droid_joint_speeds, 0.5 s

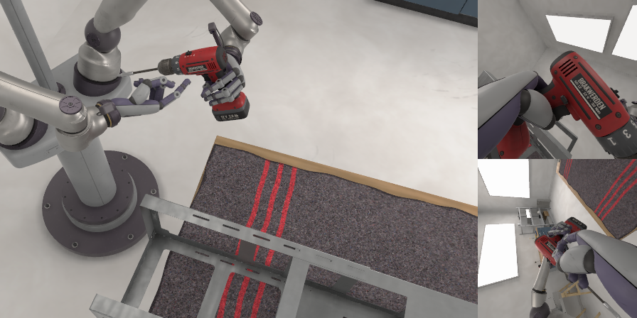R joints -23 25 83 69 59 37, 441 112 523, -39 87 32, 60 50 -62, 0, tips 36 86 104, 29 124 133, 6 28 83, -11 24 77. L joints 18 21 93 94 71 -61, 530 182 447, 8 -99 -8, -89 -3 -45, 0, tips 16 -46 134, 23 -53 137, 6 -49 135, -12 -55 132. Camera 1069 -342 1399, -32 40 -86, 72 69 6

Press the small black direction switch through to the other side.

[0.01, 0.12, 0.10, 0.39, -0.06, -0.15, 1.00, 0.000, 0.000, 0.000, 0.000, 0.000, 0.000, 0.000, 0.000, 0.000, 0.000, 0.000, 0.000, 0.00, 0.00, 0.00, 0.00, 0.00, 0.00, 1.00, -0.002, 0.001, 0.001, 0.000, 0.000, 0.000, 0.000, 0.000, 0.000, 0.000, 0.000, 0.000]
